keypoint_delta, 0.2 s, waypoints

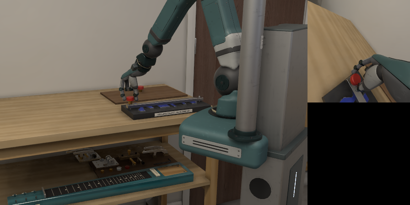R -93 382 1487, 0 100 0, -70 0 71, 7, tips -2 29 125, 32 60 125, 6 44 69. Base. Camera 454, 0 26 97, 100 -1 0

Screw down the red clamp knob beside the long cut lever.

R500500500495500505505500495t507507500i494493499m500500499
